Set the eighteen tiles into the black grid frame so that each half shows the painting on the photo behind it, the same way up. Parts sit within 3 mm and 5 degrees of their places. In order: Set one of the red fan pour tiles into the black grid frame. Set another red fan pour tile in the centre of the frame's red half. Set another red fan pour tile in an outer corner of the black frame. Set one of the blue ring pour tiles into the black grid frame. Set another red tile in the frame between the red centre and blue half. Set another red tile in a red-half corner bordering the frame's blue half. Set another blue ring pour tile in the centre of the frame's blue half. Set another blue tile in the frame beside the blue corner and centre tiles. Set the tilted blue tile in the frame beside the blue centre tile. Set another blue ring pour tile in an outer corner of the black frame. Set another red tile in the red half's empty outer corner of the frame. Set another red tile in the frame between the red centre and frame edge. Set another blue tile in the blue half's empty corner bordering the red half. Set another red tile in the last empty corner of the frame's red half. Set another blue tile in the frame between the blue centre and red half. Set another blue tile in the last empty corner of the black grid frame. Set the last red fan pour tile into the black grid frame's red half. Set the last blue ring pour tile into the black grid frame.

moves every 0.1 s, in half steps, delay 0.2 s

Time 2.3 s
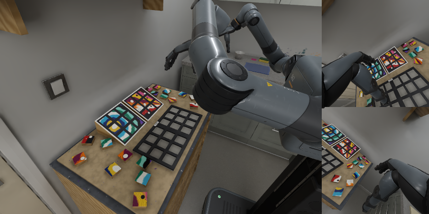C537 R588573493500600500409500540096t517487622i529606624m506607625r482607621e677585475 L526572417499600501591501459096t517513622i529394623m506393625r482393621e531541320

hold
R500494500 L500494500
R500480500e500482500 L500480500e500482500
R500464500e500464500 L500464500e500464500
R501454497e500456500 L501454497e500456500
R501454497e500456500 L501454497e500456500
R502460499e502460499 L500462500e500458500
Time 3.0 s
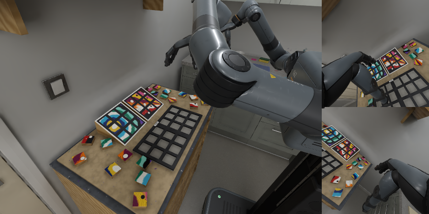C537 R588568493500600500409500540096t517487622i529606624m506607625r482607621e677580475 L526567417499600500591501459096t517513622i529394623m506393625r482393621e531537320

R500476500e503474496 L500476500e500470500
L500492500
hold
hold
hold
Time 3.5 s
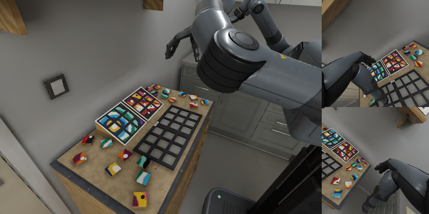C537 R588561493500600500409500540096t517487622i529606623m506607625r482607621e677572475 L526560417499600501591501459096t517513622i529394623m506393625r482393621e531528320

hold
B503500499
B514500494
B529500488
B542499482
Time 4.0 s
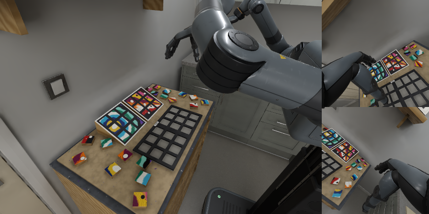C537 R588560493500600500409500540096t517487622i529606624m506607625r482607621e677572475 L526560417499600501591501459096t517513622i529394623m506393625r482393621e531528321

B549499479
B550499480
R499502503 B543499484
B530500488
B514500495
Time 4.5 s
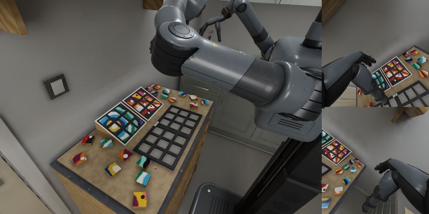C537 R574561508501600499411501547096t517487622i529606623m506607625r482607621e665572482 L508561437500600500588500453096t517513622i529394623m506393625r482393621e510528337

hold
hold
hold
hold
hold
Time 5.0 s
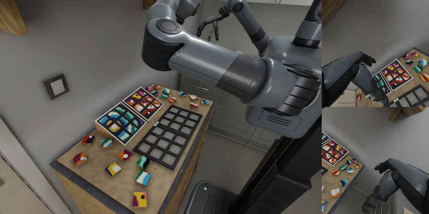C537 R574560510500600500412500548096t517487622i529606623m506607625r482607621e660572485 L506559439499600501587501452096t517513622i529394623m506393625r482393621e502528343

hold
hold
hold
hold
hold
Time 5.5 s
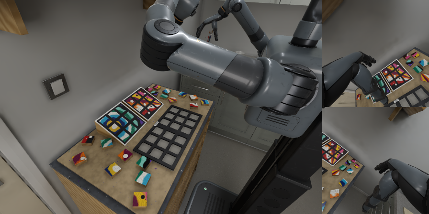C537 R573561511500600500412500548096t517487622i529606623m506607625r482607621e660572485 L505560440499600500588501452096t517513622i529394623m506393625r482393621e502528343

hold
Lr501516502
Lr504543493
Lr505563466
Lr503550448
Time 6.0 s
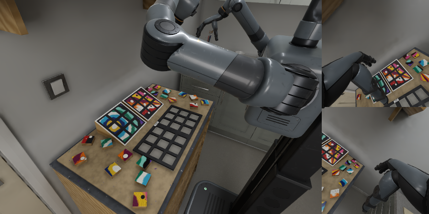C537 R573561511500600500412500548096t517487622i529606623m506607625r482607621e660572485 L505560440499600500588501452096t517513622i529394623m506393625r483401622e502528343

hold
hold
Lr500501493
Lr500500495
hold
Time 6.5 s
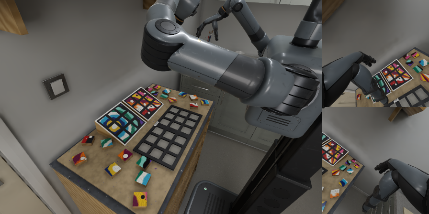C537 R573561511500600500412500548096t517487622i529606623m506607625r482607621e660572485 L505560440499600501588501452096t517513622i529394623m506393625r487460571e502528343

Rr501485501
Rr504457493
Rr505437466
Rr503449449
Rr501475456
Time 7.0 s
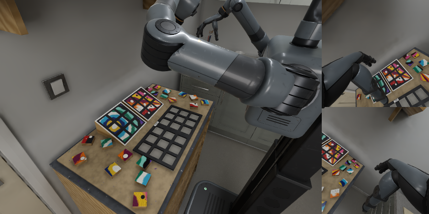C537 R573561511500600500412500548096t517487622i529606623m506607625r485578620e660572485 L505560440499600501588501452096t517513622i529394623m506393625r487460567e502528343

hold
Rr500500492
Rr500501496
hold
L504504502502502496500
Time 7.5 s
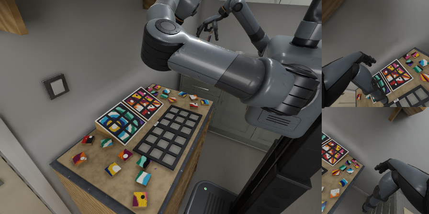C537 R573561511500600500412500548096t517487622i529606623m506607625r487540569e660572485 L505560440499600501588501452096t517513622i529394623m506393625r487460567e502528343

Rr500500499 L510510506507502491500
L516514507509504488500
L520516511512506481500e494518490
L529520513516506476500e493522483
L535522516520506472500e492530482
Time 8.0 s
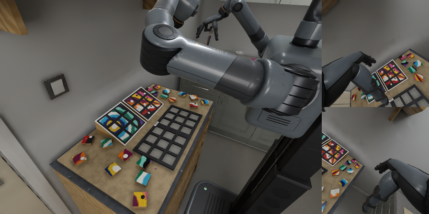C537 R573561511500600500412500548096t517487622i529606623m506607625r487541567e660572485 L508562442506600505586497449096t517513622i529394623m506393625r487460567e501531342

L542518517524506465500e492536482
L547514516526506461500e491542477
L549508515531504454500e492548470
L550498514534502447500e493550465
L551486512536500444500e495554461
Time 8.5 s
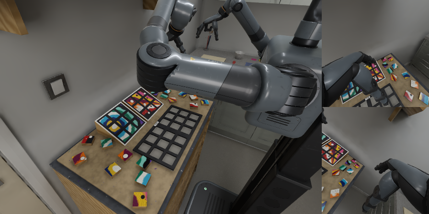C537 R573561511500600500412500548096t517487622i529606623m506607625r487541567e660572485 L521567447538590524580482442096t517513622i529394623m506393625r487460567e499539338

L546474508538494438500e499558459
L537462504539490433500e502560457
L522448498542486429500e506562448
L504438491543482423500e511564445
L480432482543476419500e517562441
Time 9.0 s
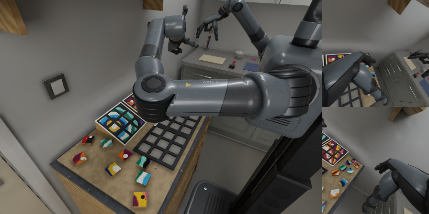C537 R573561511500600500412500548096t517487622i529606623m506607625r487541567e660572485 L534558450575542550566461435096t517513622i529394623m506393625r487460567e498553327

L454432474543472415500e523564440
L428436464542466410500e529564439
L401450449538460408500e534560436
L376468436538456408500e539556433
L358492421537450406500
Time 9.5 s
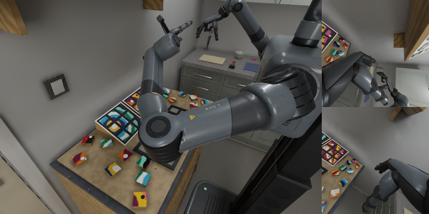C537 R573561511500600500412500548096t517487622i529606623m506607625r487541567e660572485 L523537444559460571544442431096t517513622i529394623m506393625r487460567e503569312

L348524404532446405500
L348558388530442406500e555540435
L355590372527436408500e557534436
L370620358521432409500e560526437
L396646343515428412500
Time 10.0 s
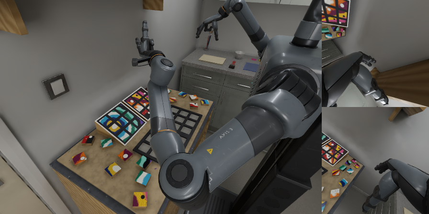C537 R573561511500600500412500548096t517487622i529606623m506607625r487541567e660572485 L480541419469426559523434429096t517513622i529394623m506393625r487460567e515581293

L428664331510426415500
L461674323514424413500e560502444
L486654346532430412500e547496458
L497610397554442422500e529494474
L502572441566450435500e513494487
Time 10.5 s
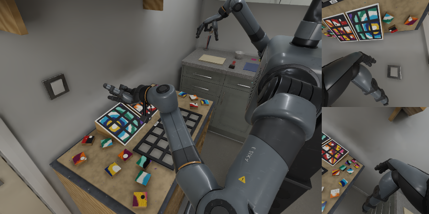C537 R573561511500600500412500548096t517487622i529606623m506607625r487541567e660572485 L457580378405472512513428432096t517513622i529394623m506393625r487460567e532584276

L505554462566452443500e507492491
L509546472565454448500e507490491
L514544476562454452500e508490490
L519540477556454453500e508492490
L520532483551454456500e507492491
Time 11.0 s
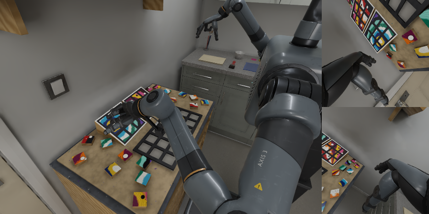C537 R573561511500600500412500548096t517487622i529606623m506607625r487541567e660572485 L458605358416545469519471406096t517513622i529394623m506393625r487460567e537582270

L521526488548454460500e507492491
L521522492545454462500e507492491
L520520495541456464500e505492492
L517514497537460469500e505492492
L517510497534464471500e507490491
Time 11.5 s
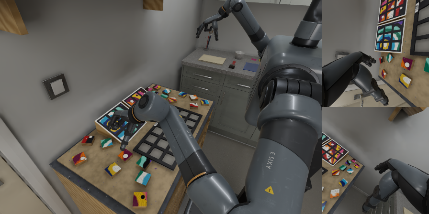C537 R573561511500600500412500548096t517487622i529606623m506607625r487541567e660572485 L465614355452583470550498413096t517513622i529394623m506393625r487460567e539580268

L516506500529466474500e504494495
L514504501526468478500e503496498
L513504502523472480500e504496495
L510502501518476483500e502494496
L507502500514480485500e501496497
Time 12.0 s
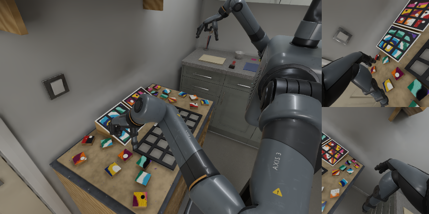C537 R573561511500600500412500548096t517487622i529606623m506607625r487541567e660572485 L470617355485598487577504436096t517513622i529394623m506393625r487460567e540578266

L505502501512484488500
L504502500509490492500e502498499
L503498501504494495500
hold
L500500500502498499500
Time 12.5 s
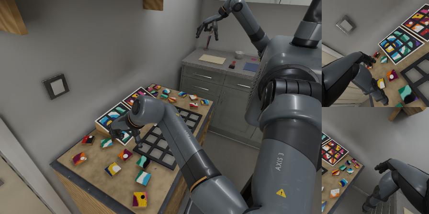C537 R573561511500600500412500548096t517487622i529606623m506607625r487541567e660572485 L473618355499600499587500451096t517513622i529394623m506393625r487460567e541577266

hold
L500500500
hold
R499504498500498500500t500505502i499495501m500494500
R499510494500494500500t500511502i499489501m500489500
R495528484500480500500t500511502i499489501m500488500
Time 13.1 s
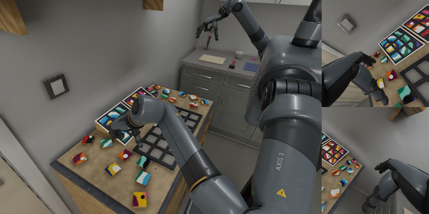C537 R573561511500600500412500548096t517487622i529606623m506607625r487541567e660572485 L473618356500600500588500452096t517513622i529394623m506393625r487460567e541577266

R493554472500462500500t500510500i499488500m500488500
R487578459500446500500t500510500i499490500m500489500
R487592450500436500500t500509500i500495500m500495500
R485600446500430500500t500505500i500496500m500495500
R484602445500428500500t500501500i500499500m500499500
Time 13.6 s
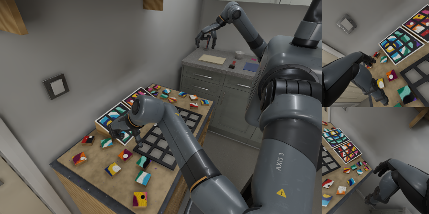C537 R571574503500600500401500517069t517503624i527588625m506589625r487541567e661580481 L473618356500600500588500452096t517513622i529394623m506393625r487460567e541577266

R484602445500428500500t500505500i500497500m500497500r500500499
R485600446500430500500t499500500i500499500m500499500r500499500
R485600446500430500500t500505500i500497500m500497500r500500499
R485600446500430500500t500499500i500501500m500499500r500500501
R483600447500428500500i500501500m500501500
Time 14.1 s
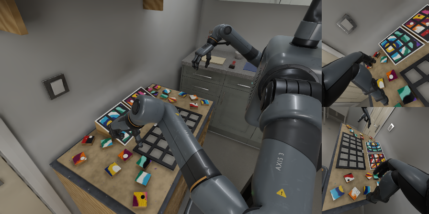C537 R567600490500600500409500458061t517508624i527585625m506586625r487540566e662591475 L473618356500600500588500452096t517513622i529394623m506393625r487460567e541577266

R483602447500428500500m500501500
R485602446500430500500
R485602446500430500500
R485594451500438500500
R488578460500450500500
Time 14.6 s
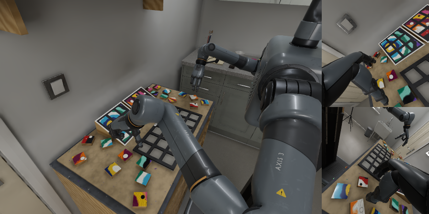C537 R562630473500600500461500408062t517508624i527586625m506586625r487540567e654594476 L473618356500600500588500452096t517513622i529394623m506393625r487460567e541577266

R492554475501466502500
R496528486501482502500
R501510495
hold
hold
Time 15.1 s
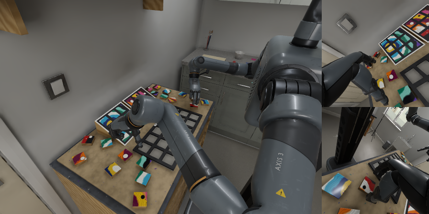C537 R560646465500600500495500400062t517508624i527586625m506586625r487540567e644598477 L473618356500600500588500452096t517513622i529394623m506393625r487460567e541577266

hold
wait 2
R499508498 L497502499500502500500t500495502i499505501m500506500
R500518496 L493504500t500489502i499511501m500511500
R500526496 L479508501498504501500t500489502i499511501m500512500
R499532498t500502500i500498500m500497500 L466514501498506501500t500490500i499512500m500512500
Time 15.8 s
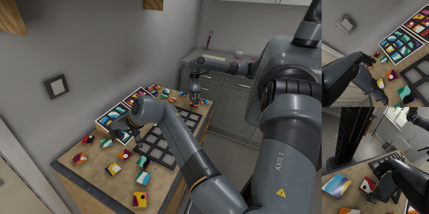C537 R560647465500600500495500400062t517508624i527586625m506586625r487540567e644599477 L473618356500600500587500451096t517512622i529395624m506394625r487460567e541577266

R499532498t500507500i499492500m500492500 L455520503500508500500t500490500i499510500m500511500
R499528498t500501500i500499500m500499500 L451522503501510502500t500491500i500505500m500505500
R500520500t500505500i500498500m500498500r500500499 L450522502501512502500t500495500i500504500m500505500
R500512500t500500499i500498500m500498500 L450522502500510500500t500499500i500501500m500501500
Rt500503500i500495500m500495500 L450520502500510500500t500495500i500503500m500503500r500500499
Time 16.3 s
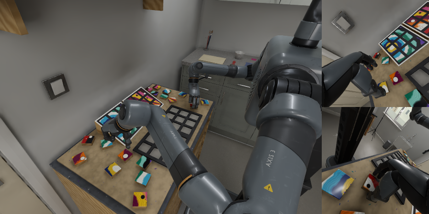C537 R560654464500600500495500400054t517511624i527582625m506582625r487540567e644600475 L465622356500600499585500447069t517497624i527412625m506411625r487460567e536578269

R500502500t500504500i500495500m500495500 L451522503501510502500t499500500i500501500m500501500r500499500
Rt500505500i500495500m500496500r500500501 L451522503501510502500t500495500i500503500m500503500r500500499
Rt500501500i500499500m500499500 L450522502500510500500t500501500i500499500m500501500r500500501
R500496500t500505499i500497499m500497499r500500499 L450522502500510500500i500499500m500499500
R500488500t501510499i500495499m500495499r500500497 L451522503501510502500m500499500
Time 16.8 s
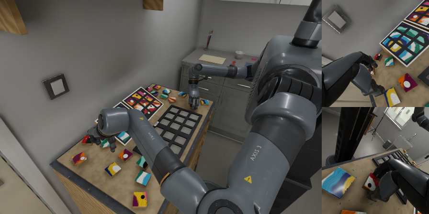C537 R560656464500600500495500400048t517514624i526578625m506578625r487540566e643601475 L450629357500600500578500438061t517492624i527415625m506414625r487460566e530581275

R500470500t501514498i500494499m500494498 L451522503501510502500
R501452497500496500500r500500497 L450522502500510500500
R498448485500488500500t501514498i499493499m500493498r500500497 L452522501500510500500
R492458467499476498500m500493499 L450522502500510500500
R483476440499456498500r500500497 L450522502501510502500
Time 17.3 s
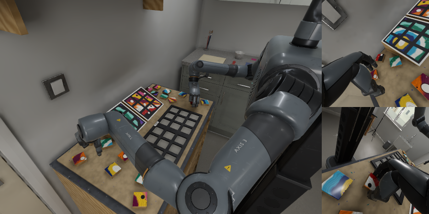C537 R560650464500600501496501400045t517515623i526577624m506577624r487540564e644599476 L436635358500600500572500430062t517492624i527414625m506414625r487460567e522583284

R474490416500438500500r500500497e425492519 L450524502501510502500
R471498403500428500500e405476528 L450528502498510501500
R472502401500426500500r500501497e390466526 L453526502498510501500
R473504400499424498500e376460515 L463524503500508500500
R475508403499428498500e373464498 L470520501501506502500
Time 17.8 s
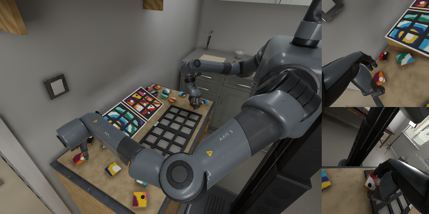C537 R555644446500600500540501408045t517515623i526577624m506577625r487540559e628597481 L422641358500600500564500423062t517492624i527414625m506414625r487460567e514584298

R479510417500438500500e391472485 L484514500
R485512435500454500500r500501499e420484478 L493506500
R494510462498474501500e453490484 L499500498500500500500
R498506485498488501500e479492496
R501502497e491494501
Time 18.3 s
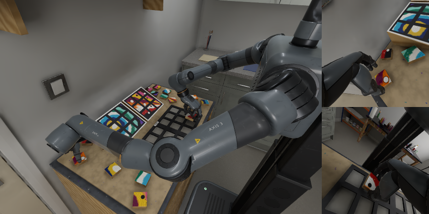C537 R548647423500600501585500448045t517515623i526577624m506577625r487542557e598589480 L414646359500600500561500420062t517492624i527414625m506414625r487460567e510583308

hold
hold
hold
R500500500
hold
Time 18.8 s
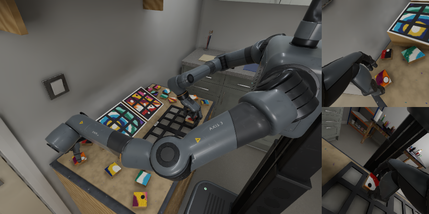C537 R548648421500600500588500453045t517515623i526577624m506577625r486542556e595587479 L415646359500600500560500420062t517492624i527414625m506414625r487460567e510583308

hold
R502506499 L501506502
R502512496500498500500 L503516501
R502516496 L503524501
R501518497 L503526501t500498500i500502500m500503500
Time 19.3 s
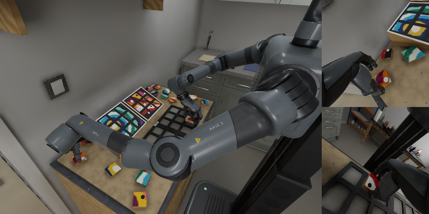C537 R548648421500600500588500452045t517515623i526577624m506577625r486542556e595587479 L415646359500600500560500420062t517492624i527414625m506414625r487460567e510584308

R500516500 L503526501t500493500i499508500m500508500
R500514500 L502524499t500499500i500501500m500501500
R500512500 L501516502t500495500i500502500m500502500r500500499
R500508500 L500510500t500491499i500504500m500504499r500500497
R500504500 Lt501486499i499507500m500507499
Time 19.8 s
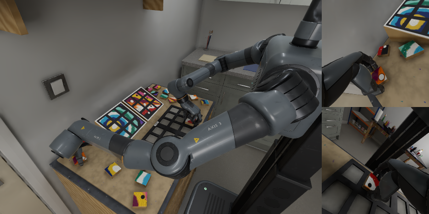C537 R548652421500600500588500453045t517515623i526577624m506577625r486542556e595589478 L415653359500600500560500420054t517489624i527418625m506419625r487460567e510586310

L500502500t500501500i500501500m500502500r500500501
Lt500499500i500501500
Lt500494499i500503499m500503499r500500501
Lt500487498i500506499m500505499r500500497
Lt501487498i500506499m500506499
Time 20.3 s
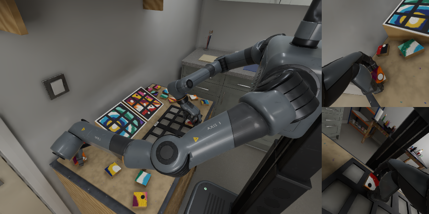C537 R548654421500600500588500453045t517515623i526577624m506577625r486542556e595590478 L415654359500600500560500420048t517485624i527420625m506420624r487460565e510586312

Rt500510499i500495500m500495499 Lt501487498i499507499m500507499r500500497
Rt500503500i500498500m500498500 L500496500r500500497
Rt500499500i500501500m500501500 L500488500r500500497
Rt500499500 L500472500
Rt500499500i500502500m500502500 L504458500r500500497
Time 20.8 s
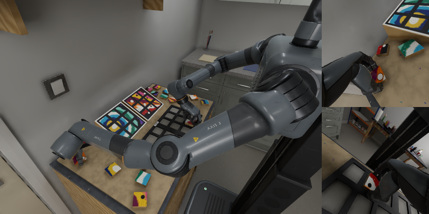C537 R548654421500600500588500453046t517514624i526577625m506577625r486542556e595590478 L415654359500600500560500420045t517483623i526421624m506421624r487460562e510586311

R501492502t500498500i500503500m500503500 L519454500500504500500
R503480501t500494500i501506500m500508500r500499502 L540460502500510500500
R501464502t500494500i501506500m500508500r500499505 L574476507500518500500r500499498e530496429
R499458505500502500500t500496500m500505500r500499505 L604490515500526500500
R492466518500508500500r500499506 L621498524500530500500
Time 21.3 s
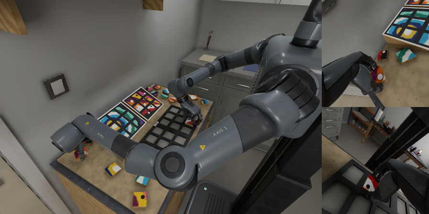C537 R548651421500600500588500453056t517510624i527582625m506583624r487542557e595589478 L421644359499600500556500417045t517483623i526421624m506421624r487460558e512585302

R487480533500514500500i500501500r500499505 L626500533500530500500r500499499
R481490551500520500500r500499505 L625500542501530497500
R477498560500524500500 L623500551501532497500
R476500565500526500500 L620502557501532497500
R474498566500528500500 L618502563499532498500
